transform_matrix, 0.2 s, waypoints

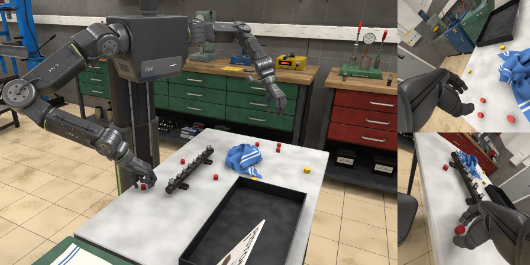R 291 -229 17, -1 -1 -100, 54 84 -1, 30, tips 13 18 104, 20 61 105, 5 60 105, -9 34 55, -18 33 50. L 404 361 174, 0 0 -100, -97 26 0, 30, tips 13 -18 104, 18 -61 105, 4 -61 105, -10 -61 102, -23 -62 92. Base. Camera 1074 -710 603, -66 63 -40, 69 73 1
right matrix: -0.843 0.537 -0.005 0.291 0.537 0.843 -0.006 -0.229 0.001 -0.008 -1.000 0.017; gripper: 0.030; thumb: 0.013 0.018 0.104; index: 0.020 0.061 0.105; middle: 0.005 0.060 0.105; ring: -0.009 0.034 0.055; little: -0.018 0.033 0.050
left matrix: -0.259 -0.966 0.002 0.404 -0.966 0.259 0.000 0.361 0.000 -0.002 -1.000 0.174; gripper: 0.030; thumb: 0.013 -0.018 0.104; index: 0.018 -0.061 0.105; middle: 0.004 -0.061 0.105; ring: -0.010 -0.061 0.102; little: -0.023 -0.062 0.092
base: 0.000 0.000 0.000

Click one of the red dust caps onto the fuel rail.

right matrix: -0.843 0.537 -0.005 0.291 0.537 0.843 -0.007 -0.229 0.000 -0.008 -1.000 0.017; gripper: 0.021; thumb: 0.013 0.023 0.104; index: 0.020 0.056 0.105; middle: 0.005 0.055 0.105; little: -0.018 0.033 0.051
